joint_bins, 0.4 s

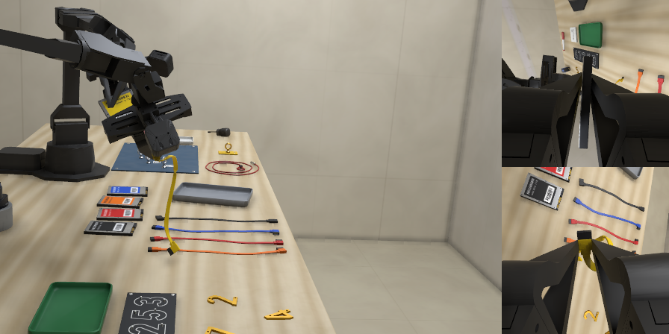R joints 38 -1 102 27 54 93, 358 -138 205, 12 56 -82, 89 30 33, 13. L joints 60 5 92 36 36 38, 262 -29 273, 7 -82 -57, 8 57 -82, 6. Camera 478 -1294 468, 5 97 -23, 100 -3 6

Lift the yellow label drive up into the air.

128 128 128 128 128 128 12 128 128 128 128 128 128 0
